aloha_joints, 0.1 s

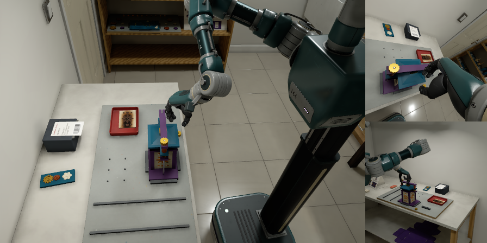R joints 109 31 -119 126 67 -93 141, 452 -96 243, 0 1 -100, 71 -71 -1, 31, tips 14 24 124, 24 69 125, 7 70 126, -10 41 66, -21 40 59. Torso joints 784. Base. Camera 609 552 916, -18 -68 -71, -98 20 6
[1.898, 0.536, -2.078, 2.200, 1.176, -1.623, 2.460, 0.32, 0.014, 0.024, 0.124, 0.024, 0.069, 0.125, 0.007, 0.070, 0.126, -0.010, 0.041, 0.066, -0.021, 0.040, 0.059, 0.784, 0.000, 0.000, 0.000]

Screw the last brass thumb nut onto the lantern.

[1.895, 0.761, -2.208, 2.364, 0.889, -1.481, 2.240, 0.32, 0.015, 0.024, 0.124, 0.024, 0.069, 0.125, 0.006, 0.070, 0.125, -0.010, 0.040, 0.066, -0.021, 0.040, 0.059, 0.784, 0.000, 0.000, 0.000]
